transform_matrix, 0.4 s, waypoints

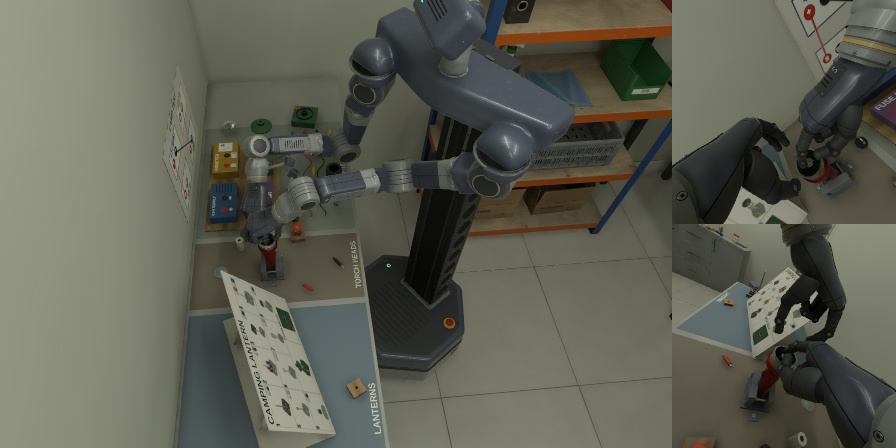R 454 -234 158, 3 27 -96, 75 63 20, 0, tips 33 78 95, 29 110 121, 6 40 64, -10 37 59, -22 37 55. L 501 -175 211, 3 -2 -100, -79 61 -4, 50, tips 15 -14 124, 24 -79 125, 6 -80 126, -10 -40 66, -21 -39 59. Base. Camera 871 578 1379, -38 -45 -81, -77 64 0
right matrix: -0.663 0.748 0.027 0.454 0.724 0.633 0.273 -0.234 0.187 0.201 -0.962 0.158; gripper: 0.000; thumb: 0.033 0.078 0.095; index: 0.029 0.110 0.121; middle: 0.006 0.040 0.064; ring: -0.010 0.037 0.059; little: -0.022 0.037 0.055
left matrix: -0.614 -0.789 0.029 0.501 -0.789 0.614 -0.025 -0.175 0.001 -0.038 -0.999 0.211; gripper: 0.050; thumb: 0.015 -0.014 0.124; index: 0.024 -0.079 0.125; middle: 0.006 -0.080 0.126; ring: -0.010 -0.040 0.066; little: -0.021 -0.039 0.059
base: 0.000 0.000 0.000

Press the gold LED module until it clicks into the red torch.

right matrix: -0.662 0.750 0.021 0.455 0.727 0.634 0.265 -0.233 0.185 0.190 -0.964 0.168; thumb: 0.034 0.078 0.096; index: 0.027 0.101 0.124; middle: 0.005 0.040 0.064; ring: -0.010 0.038 0.059; little: -0.021 0.037 0.055
left matrix: -0.614 -0.789 0.029 0.501 -0.789 0.614 -0.024 -0.175 0.001 -0.038 -0.999 0.211; middle: 0.006 -0.080 0.125; little: -0.021 -0.040 0.059
